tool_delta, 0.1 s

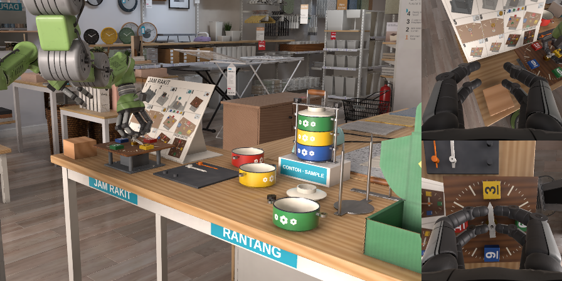R -247 361 1661, 22 94 -26, -69 -4 -72, 7, tips 18 -12 130, 18 11 130, -18 14 131, -18 -14 131. L -462 255 1851, 72 64 26, 34 0 -94, 40, tips 18 28 146, 18 -28 146, -18 -28 146, -18 28 146. Base. Camera 462, 0 22 98, 100 0 0

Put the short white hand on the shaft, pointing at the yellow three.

R500500500500501500504t500499501i500503501m500499500r500502500 L500500500500500500501t500500500i500500500m500500500r500500500 B500500500
